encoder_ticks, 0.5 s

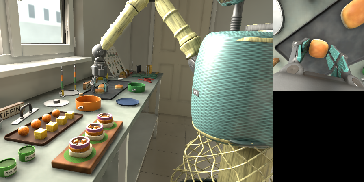R joints 150 21 -2 114 150 37 83, 658 -370 28, 0 -1 -100, -95 -32 1, 67. Torso joints 476. Camera 640 855 331, -17 -95 -24, -99 16 5
3751,2290,2024,3344,3759,2473,2991,67,476

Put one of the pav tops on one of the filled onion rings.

3749,2296,2029,3343,3747,2476,3000,45,476
